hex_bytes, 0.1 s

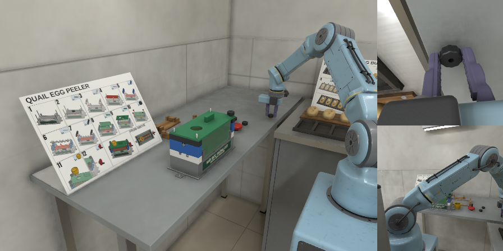R 405 443 1215, 1 100 1, -83 0 55, 26. Base. Camera 474, 0 38 93, 100 0 0

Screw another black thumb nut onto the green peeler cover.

8768167567FC7FD7AAFF9800800800
